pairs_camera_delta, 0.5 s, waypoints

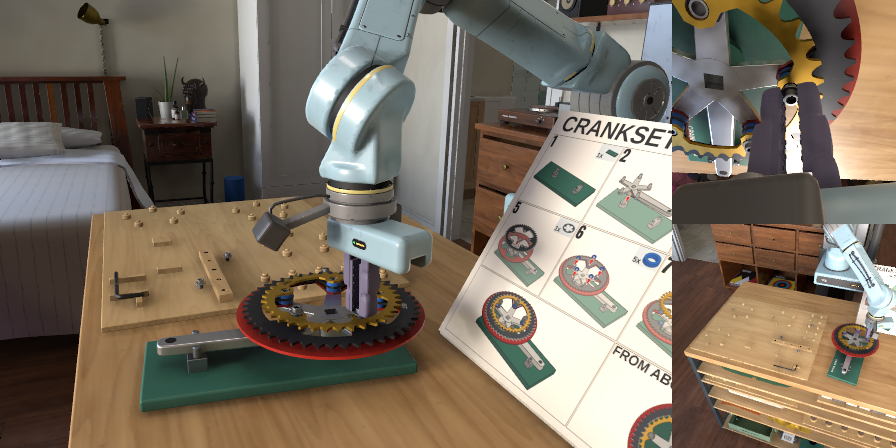R 23 76 570, 0 96 29, 63 22 -74, 9. Base. Camera 1156, 1 -96 -29

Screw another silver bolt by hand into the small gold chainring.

position x=+3 y=+0 z=+1 rotation rx=-0.3 ry=+43.0 rz=+12.5 grip=-2 | base forward=+0 left=-1 turn_left=+0.0
